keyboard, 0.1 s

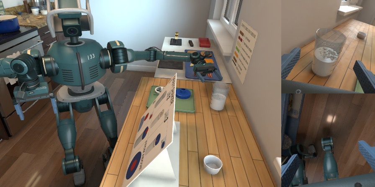R -399 488 655, 0 100 0, -93 0 -36, 110. L 397 517 1018, 25 22 -94, -97 1 -25, 101. Base. Camera 643, 0 52 86, 100 -1 0

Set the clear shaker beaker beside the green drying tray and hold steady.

L> d2 f7 s8 z7
